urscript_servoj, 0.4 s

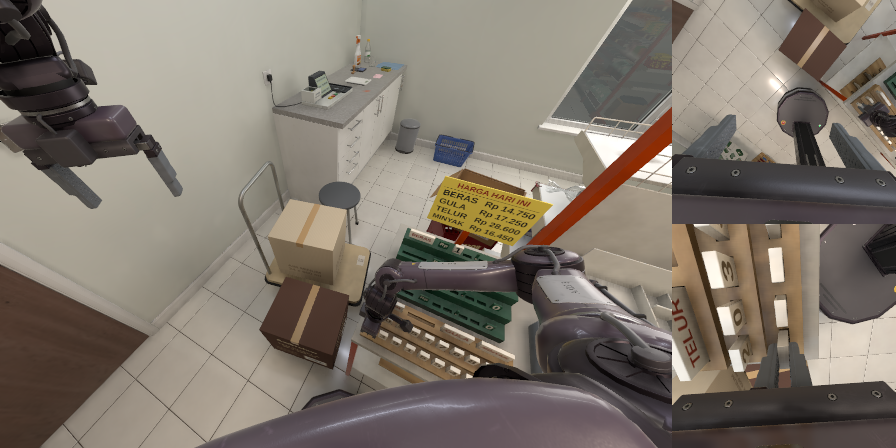R joints 47 47 -92 99 -57 -33 83, 340 -190 58, 0 0 -100, -76 65 0, 11. L joints 156 28 -139 94 -81 54 136, 475 228 596, 0 0 -100, 0 -100 0, 110. Torso joints 899. Base. Head -14 48. Camera 133 -19 828, 65 -16 -74, -24 -97 0
servoj([0.8252, 0.8205, -1.6130, 1.7235, -1.0027, -0.5686, 1.4551]) # right
rq_move(230) # right
servoj([2.7233, 0.4801, -2.4323, 1.6482, -1.4071, 0.9365, 2.3655]) # left
rq_move(0) # left
set_torso([0.899])
set_base([0.000, 0.000, 0.0000])
set_head([-0.2389, 0.8362])

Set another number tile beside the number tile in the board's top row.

servoj([0.9478, 0.9892, -1.5510, 1.9186, -1.1819, -0.4813, 1.5397]) # right
rq_move(255) # right
servoj([2.7247, 0.4779, -2.4322, 1.6464, -1.4089, 0.9389, 2.3639]) # left
set_torso([0.898])
set_base([0.000, 0.000, 0.0003])
